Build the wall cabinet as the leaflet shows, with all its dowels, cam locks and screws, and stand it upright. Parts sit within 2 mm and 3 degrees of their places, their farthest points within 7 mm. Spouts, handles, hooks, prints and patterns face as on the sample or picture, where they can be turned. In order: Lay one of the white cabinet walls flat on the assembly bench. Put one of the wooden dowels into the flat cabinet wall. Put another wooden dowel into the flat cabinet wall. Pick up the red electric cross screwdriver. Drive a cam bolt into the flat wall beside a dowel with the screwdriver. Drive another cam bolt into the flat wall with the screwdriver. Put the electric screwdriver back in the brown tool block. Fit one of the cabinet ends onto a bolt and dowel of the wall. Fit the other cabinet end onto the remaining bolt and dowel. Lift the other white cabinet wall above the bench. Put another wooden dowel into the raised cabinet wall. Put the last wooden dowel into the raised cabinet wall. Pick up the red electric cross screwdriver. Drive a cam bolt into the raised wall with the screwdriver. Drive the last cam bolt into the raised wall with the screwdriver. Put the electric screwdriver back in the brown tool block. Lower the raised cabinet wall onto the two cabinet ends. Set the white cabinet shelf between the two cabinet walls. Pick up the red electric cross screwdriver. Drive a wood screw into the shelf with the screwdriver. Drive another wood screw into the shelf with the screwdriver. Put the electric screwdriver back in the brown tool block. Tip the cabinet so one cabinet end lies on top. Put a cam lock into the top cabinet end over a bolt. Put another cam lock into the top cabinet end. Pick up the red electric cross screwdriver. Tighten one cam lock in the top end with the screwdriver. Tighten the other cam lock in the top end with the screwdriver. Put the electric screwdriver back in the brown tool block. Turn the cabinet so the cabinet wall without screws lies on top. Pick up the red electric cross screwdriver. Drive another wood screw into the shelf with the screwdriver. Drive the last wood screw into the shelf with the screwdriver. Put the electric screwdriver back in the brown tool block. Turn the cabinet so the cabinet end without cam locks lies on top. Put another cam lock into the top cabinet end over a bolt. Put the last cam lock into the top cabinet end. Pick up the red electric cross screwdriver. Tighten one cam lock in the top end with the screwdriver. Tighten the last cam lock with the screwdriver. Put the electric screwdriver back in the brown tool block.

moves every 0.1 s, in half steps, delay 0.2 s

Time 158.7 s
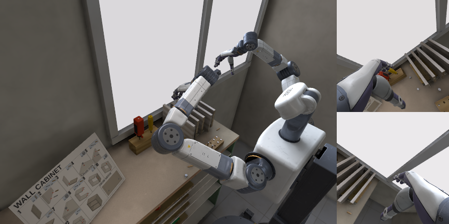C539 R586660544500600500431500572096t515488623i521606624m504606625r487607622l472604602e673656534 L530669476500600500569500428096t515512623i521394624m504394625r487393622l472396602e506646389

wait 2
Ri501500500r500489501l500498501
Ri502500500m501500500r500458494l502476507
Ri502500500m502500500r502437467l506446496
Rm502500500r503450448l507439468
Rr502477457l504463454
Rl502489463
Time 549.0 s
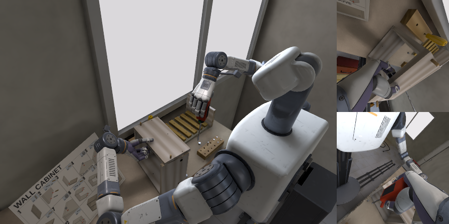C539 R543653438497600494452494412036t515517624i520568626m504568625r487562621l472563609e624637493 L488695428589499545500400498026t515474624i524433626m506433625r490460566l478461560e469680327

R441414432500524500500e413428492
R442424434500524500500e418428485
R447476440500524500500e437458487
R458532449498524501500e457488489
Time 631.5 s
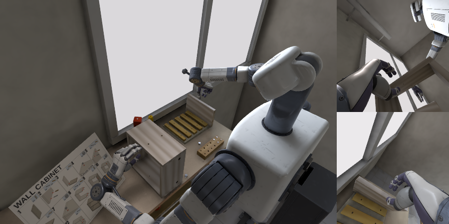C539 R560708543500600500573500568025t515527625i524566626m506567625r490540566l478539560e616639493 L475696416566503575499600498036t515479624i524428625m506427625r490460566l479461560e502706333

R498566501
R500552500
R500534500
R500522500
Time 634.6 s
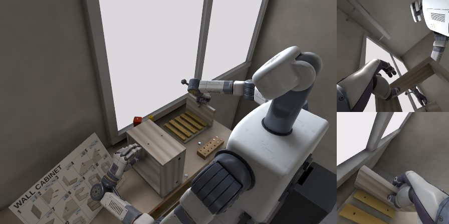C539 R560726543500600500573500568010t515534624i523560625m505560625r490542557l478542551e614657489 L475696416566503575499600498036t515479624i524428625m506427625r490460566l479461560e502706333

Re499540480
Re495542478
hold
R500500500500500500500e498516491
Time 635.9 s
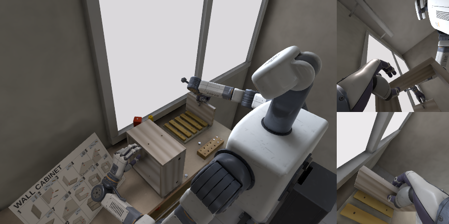C539 R560721543499600500573501568010t515534624i523560625m506560625r490542556l478542551e614668484 L475697416566504575506599490036t515479624i524428625m506427625r490460566l479461560e504707331

R484486456488482533500 L499516498467498473500
R481498456487482534500 L497518500468498472500
R481500456487480534500 L498518501468498472500
R481500456487480534500 L500518500468500472500
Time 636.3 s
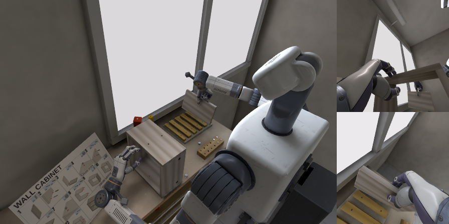C539 R557714535481598492564518575010t515534624i523560625m506560625r490542556l478542551e625668484 L475700416566508574524592469036t515479624i524428625m506427625r490460566l479461560e507707323

R483500454487480534500 L499516498468500472500e499492459
R483500454487482534500 L499516498468498472500
R483502454487482534500e547502484 L497516500467498473500
R481502456487480534500e547502484 L498518501467498473500
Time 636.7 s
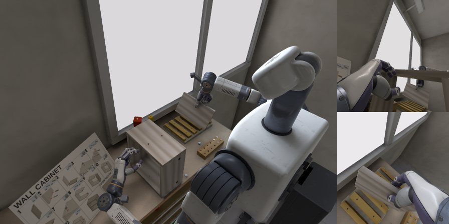C539 R552714526461590480547538580010t515534624i523560625m506560625r490542556l478542551e635671481 L475704416568510572541577450036t515479624i524428625m506427625r490460566l479461560e508707316

R481502456487480534500 L498518501467498473500
R481502456487480534500 L499518498468498472500
R481502456487482534500 L499516498468498472500
R480502454487482534500 L499516498468500472500
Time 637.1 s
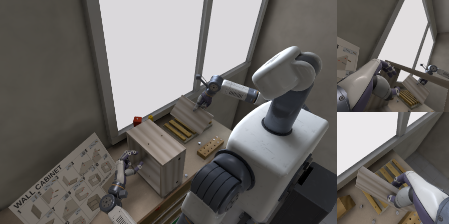C539 R548715517446577467526553581010t515534624i523560625m506560625r490542556l478542551e643672477 L474708416569513571554554436036t515479624i524428625m506427625r490460566l479461560e507705308

R480504454487482534500 L497516500467500473500
R480504457487480534500 L497516500467498473500e459464466
R478504455487480534500 L498518501467498473500e456462469
R479506453487482534500 L498518501467498473500e453460474
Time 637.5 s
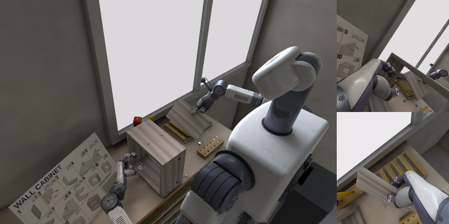C539 R544715507435560453503563577010t515534624i523560625m506560625r490542556l478542551e649674473 L474711416572515568563528427036t515479624i524428625m506427625r490460566l479461560e502700301

R479510447484486534500 L497518500468498472500e452460480
R480516441481488534500 L497518500468498472500
R479520434480490535500 L497516500468500472500
R481526427478494534500 L499516498467500473500
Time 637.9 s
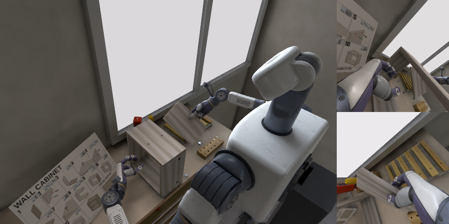C539 R539715497430539440478568570010t515534624i523560625m506560625r490542556l478542551e652679468 L474715416574516565566499425036t515479624i524428625m506427625r490460566l479461560e493693296

R482530422476496533500 L499518498467500473500
R482532419473498530500 L497518500467498473500
R481534417472498529500 L497518500467498473500
R484532428476500525500 L497518500467498473500
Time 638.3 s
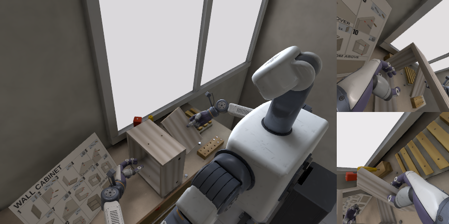C539 R535719483427514433459570559010t515534624i523559625m506560625r490542556l478542551e652688458 L474718416577515562563470429036t515479624i524428625m506427625r490460566l479461560e483684295

R488524445481500521500 L498518501468498472500
R494512468489500512500 L498518501468500472500
R497504487 L500516500470500473500
L499510498479500484500
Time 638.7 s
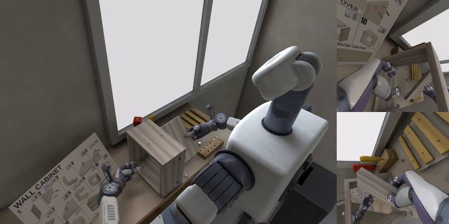C539 R532724469427490432447570547010t515534624i523559625m506559625r490542556l478542551e649698446 L473722416579514560556444439036t515479624i524428625m506427625r490460566l479461560e475677297

R500500500 L500504500
L500500500499500498500
hold
L500500500500500500500
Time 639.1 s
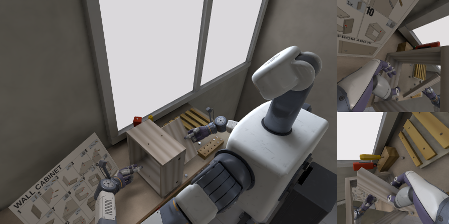C539 R531725468427488432445570546010t515534624i523559625m506559625r490542556l478542551e649699444 L473724416580512558548429448036t515479624i524428625m506427625r490460566l479461560e472675300

R488498489 L500500500
R467500470500502500500
R445500450500504500500
R435500437
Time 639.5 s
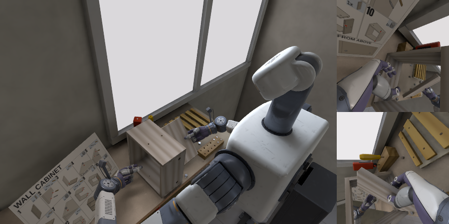C539 R531725467427488432446570546010t515534624i523559625m506559625r490542556l478542551e648699444 L473724416580512558548429448036t515479624i524428625m506427625r490460566l479461560e472675300

R429498434
R429500434
R429498434
R432498434
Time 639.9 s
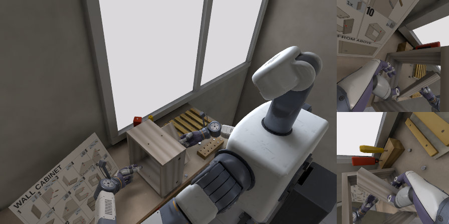C539 R519725456426488433447570547010t515534624i523559625m506559625r490542556l478542551e643702442 L473724416580512558548429448036t515479624i524428625m506427625r490460566l479461560e472675300

R437498440
R448498450
R467498467
R484498484m500488495r500501500
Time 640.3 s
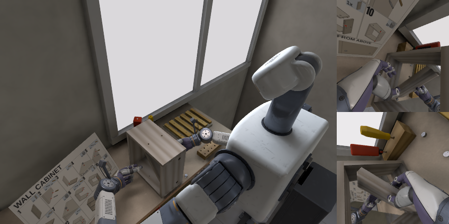C539 R506725444426488433446570547010t515534624i523559625m506559625r490542556l478542551e633706439 L473724416580512558548429448036t515479624i524428625m506427625r490460566l479461560e472675300

hold
hold
hold
L519502513501500502500t500496500i500504500m500505500
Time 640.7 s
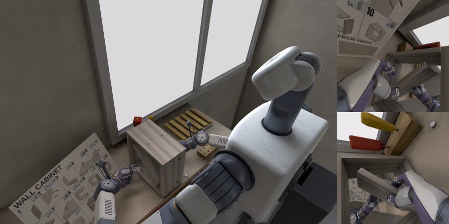C539 R501725440426488433447570547010t515534624i523559625m507559625r490543556l478542551e630707437 L473724416580512558548429448036t515479624i524428625m506427625r490460566l479461560e472675300

L537504526504502502500e499508514
L545506533i500504500
L540506529501500502500t500495499i499503499m500502499l500500499
L531504521t500499500i500501500m500501500l501500500
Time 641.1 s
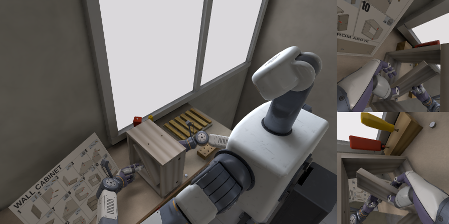C539 R501725440426488434447570547010t515534624i523559625m507559625r490543556l478542551e630707437 L476724418581512558548430447030t515476624i524431625m506431625r490460566l479461560e472676301

L522502513t500494499i499504499m500504499r500500499l500500499
L513502510t501487497i499507499m500507498r500500497l501500497
L512502508t500502501i500499501m500499501r500500501l500500501
Li501496501m500496501l500500501
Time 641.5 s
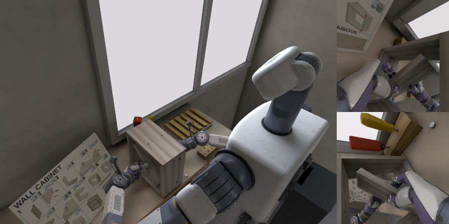C539 R501725440426488434447570547010t515534624i523559625m507559625r490543556l478542551e630707437 L483725423581512558549431447024t515473624i523434625m506433625r490460566l479461559e472677304

Lt499509502i501495501r500500502
Lt499503500
Rt504528488m499489495 Lt500501500
hold
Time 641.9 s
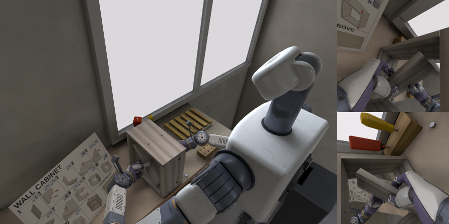C539 R501725440426488434447570547010t515534624i523559625m507559625r490543556l478542551e630707437 L484725424581512558549431447026t515474624i524433625m506433625r490460566l479461559e472677305

hold
Lt500495500i500506500m500505500
Rt504526489i498486495m499490496
Rt504525490i498487495 Lt500495500i500506500m500505500
Rt504524490 Lt500496500i500506500m500505500
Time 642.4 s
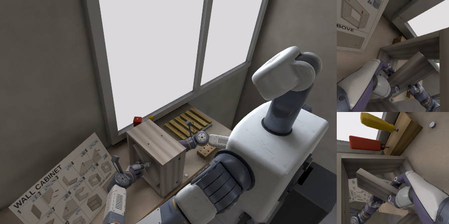C539 R501725440426488434447570547010t515534624i523559625m507560625r490543556l478542551e630707437 L484725424581512558549431447023t515472624i524435626m506435625r490460566l479461559e472677305

Rm499491497 Lt500496500i500506500m500505500
Rt504524491i498488496 Lt500496500i500502499m500505500
Lt500497499i499504499m500501499
Rt504523491 Lt501488496i498507497m500504497r500499498l500500498
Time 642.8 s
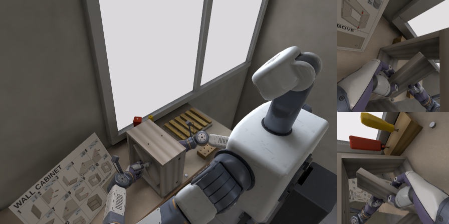C539 R501725440426488433447570547010t515534624i524559625m507560625r490543556l478542551e630707437 L484725424580512558549431447013t515469625i524440626m506440626r490460566l479461559e472677305

Lt502481493i498511496m499508496r500500497l501500497
Lt502479492i498512496m499509496r500500497
Lm499509496r500500497l501499497
Lr500500497
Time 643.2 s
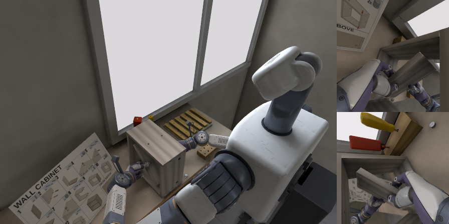C539 R501725440426488433447570547010t515534624i524559626m507560625r490543556l478542551e630707437 L484725424581512558549431447011t515467624i524441625m506441625r490460564l479461557e472677305

Lr500500497l500500498
Lr500500497l500500498
hold
Lr500499497l500499498
R498498504505500503500 L497500503504500505500
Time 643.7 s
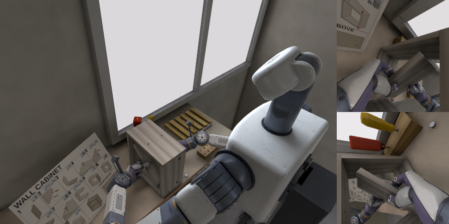C539 R501725440426488433447570547010t515534624i524559626m507560625r490543556l478542551e630707437 L484725424580512558549431447011t515467624i524441626m506441625r490460559l479460553e472677305

R491498511515496508500 L491500511512500511500
R484498518524494514500 L484500516520500517500r499499499l500499499
R481498521528494515500 L483502517522500520500
R481498521530494514500 L483500517522500520500
R484498518530494514500 L483500517522500520500r500499499l500499499
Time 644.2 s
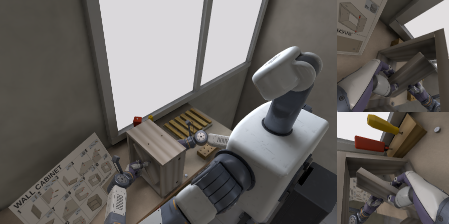C539 R500725441428491431442563552011t515534624i524559626m507560625r490543556l478542551e628707438 L483725426580514559553438442011t515467624i524441626m506441625r490459557l479459552e473680305

R484498518530494514500 L484500518522500520500
R483498517530494514500 L484500518522500520500
R486498514525496511500 L487500513517500517500
L492498506511500509500
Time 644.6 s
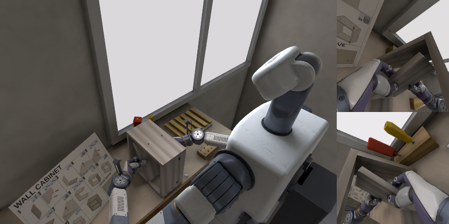C539 R496725445431499427435546560011t515534624i524559626m507560625r490543556l478542551e623708439 L479726429578516561561455434011t515467624i524441626m506441625r490458556l478458551e479686307

L498498501
hold
hold
hold
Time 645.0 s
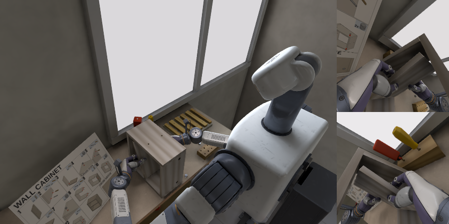C539 R494726447433504426432536564011t515534624i524559626m507560626r490543556l478542551e621708439 L477726431576517562564466431011t515467624i524441626m506441625r490458556l478458551e482690309

hold
R502500499500500500500 L500498500498502501500
R503500497498502501500 L503498500498504501500
R503502497
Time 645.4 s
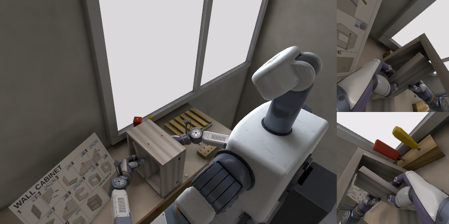C539 R494726447433503426432536564011t515534624i524559626m507560626r490543556l478542551e621708439 L477726431576516562564466431011t515467624i524441626m506441625r490458556l478458551e482690309

R503502497 L502502499
R502504499 L500504500
L500504500
R503502497504500502500 L503502497503500503500
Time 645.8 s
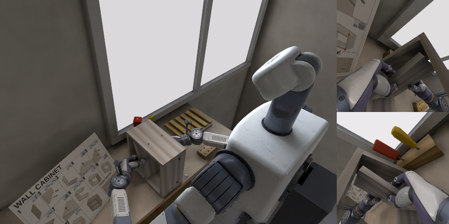C539 R495726447432502427432536564011t515534624i524559626m507560626r490543556l478542551e622708438 L478726431577517561563466430011t515467624i524441626m506441625r490458556l478458551e482690309

R505500493507500505500 L506500495505500506500
R511500488512500511500 L511500488512500511500
R514500483514498514500 L516498484516500513500
R517498480520498517500 L520498481518500516500
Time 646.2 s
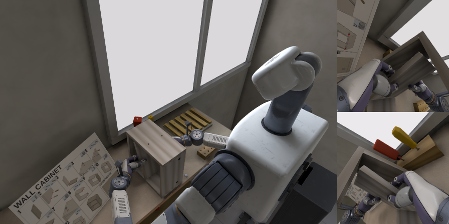C539 R495726446431503427432533566011t516534624i524559626m507560626r490543556l478542551e622708437 L478726431577518562564469430011t515467624i524441626m506441625r490458556l478458551e483691308

R519498479521500519500 L520498478519500520500
R519500479520500517500 L519500479518500519500
R516502482517500514500 L516502482517500517500
R513502487513498513500 L513502487515502511500
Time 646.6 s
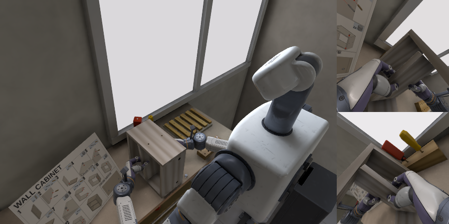C539 R499726443431504428429516569010t516534625i524559626m507560625r490543556l478542551e624710429 L482726427574519564567486427011t516467624i524441626m506441624r490458556l478458551e491695305

R509504489511500509500 L508504491511502509500
L505504496
hold
L500504500500500500500
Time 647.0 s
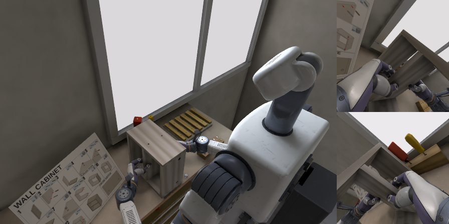C539 R501726440430505428428504570011t517534625i524559626m507560625r490543556l478542551e624712423 L484726425573519565567498426011t516467624i524441626m506441624r490458556l478458551e498699303

hold
Lt500480493i498512495m500507497r500499500
L500502500
R499502498500498500500
R499500498e502498512 L500500500501500502500
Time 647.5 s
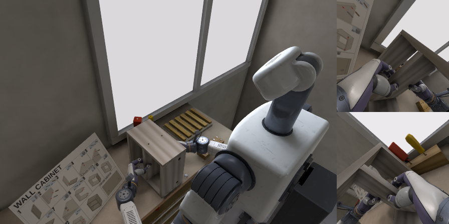C539 R501726440430505428428503570011t517534625i525559626m507560625r490543556l478542551e625712422 L484726424573519566567499426011t516467624i524441626m506441625r490457556l478458551e499699303

R497500500504498502500e503496516 L498500501504500502500
R497498500e502496514 L498500501505500503500
R497500500504500502500e501498510 L497500500
R499500498503500503500e501498510 L499500498503500503500
